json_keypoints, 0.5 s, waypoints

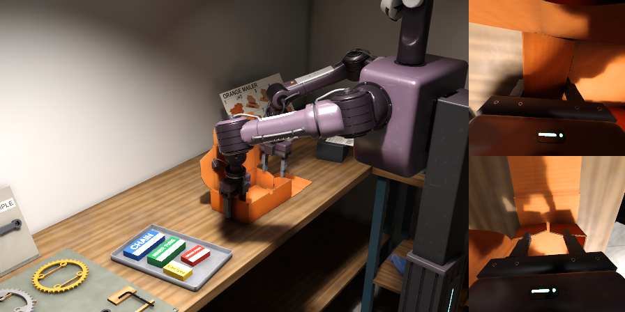R 535 -45 930, 1 1 -100, -99 -12 -1, 66. L 510 179 871, 2 -2 -100, 10 -99 2, 64. Base. Camera -602 1311 1770, 64 -65 -41, -71 -70 1
{"right": {"points": [533.7, -45.7, 1050.2, 577.4, -39.5, 930.6, 491.8, -49.7, 929.8]}, "left": {"points": [506.7, 181.8, 991.2, 513.7, 137.4, 872.2, 505.3, 221.4, 870.3]}, "base": [0.0, 0.0, 0.000]}

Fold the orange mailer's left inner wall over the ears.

{"right": {"points": [531.6, -49.2, 1034.3, 573.9, -43.8, 914.3, 489.7, -54.0, 914.2]}, "left": {"points": [509.4, 201.1, 1011.2, 514.9, 143.3, 891.4, 504.3, 258.0, 891.0]}, "base": [0.0, 0.1, 0.000]}
